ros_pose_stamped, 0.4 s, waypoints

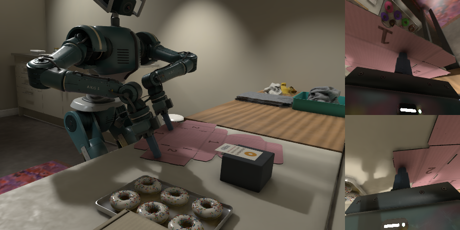R 533 -377 818, 39 17 -90, -39 92 1, 0. L 418 -100 818, 40 15 -90, -39 92 -1, 0. Base. Camera 983 -1088 1157, -48 84 -24, 86 50 5
right_pose: {position: {x: 0.5333, y: -0.3775, z: 0.8180}, orientation: {x: -0.194, y: 0.956, z: 0.047, w: 0.214}}
right_gripper: {position: 0.0000}
left_pose: {position: {x: 0.4177, y: -0.1005, z: 0.8182}, orientation: {x: -0.193, y: 0.956, z: 0.037, w: 0.217}}
left_gripper: {position: 0.0000}
base: {forward: 0.0000, left: 0.0000, turn_left: 0.000}

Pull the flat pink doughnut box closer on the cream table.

right_pose: {position: {x: 0.5344, y: -0.3774, z: 0.8209}, orientation: {x: -0.196, y: 0.956, z: 0.047, w: 0.211}}
left_pose: {position: {x: 0.4177, y: -0.0987, z: 0.8270}, orientation: {x: -0.195, y: 0.957, z: 0.037, w: 0.212}}
base: {forward: -0.0001, left: 0.0002, turn_left: 0.000}
